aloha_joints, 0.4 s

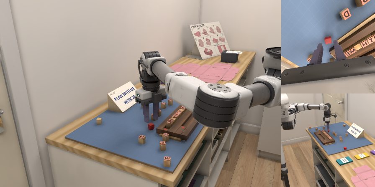R joints -72 94 84 117 83 94 -17, 661 96 61, 0 0 -100, -48 -87 0, 31. Torso joints 586. Base. Camera 286 883 498, 44 -82 -36, -89 -46 -2
[-1.252, 1.648, 1.461, 2.048, 1.454, 1.632, -0.298, 0.28, 0.586, 0.000, 0.000, 0.000]

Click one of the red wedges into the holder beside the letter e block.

[-1.256, 1.624, 1.504, 2.057, 1.496, 1.605, -0.299, 0.28, 0.586, 0.000, 0.000, 0.000]
